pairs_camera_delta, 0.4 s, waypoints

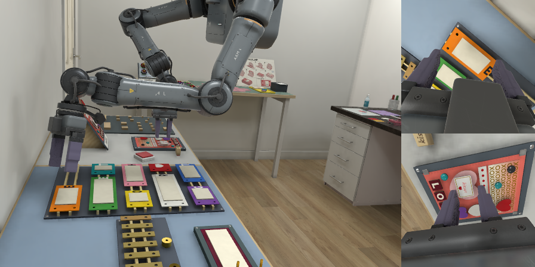R -151 4 1416, -9 96 27, -96 -2 -27, 34. L -345 78 885, -14 99 -5, -67 -6 74, 94. Base. Camera 1276, 10 -96 -27

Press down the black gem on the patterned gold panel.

R: position x=-54 y=+4 z=-31 rotation rx=+0.0 ry=+0.1 rz=+0.0 | L: position x=+0 y=+0 z=+0 | base forward=+0 left=+0 turn_left=+0.0
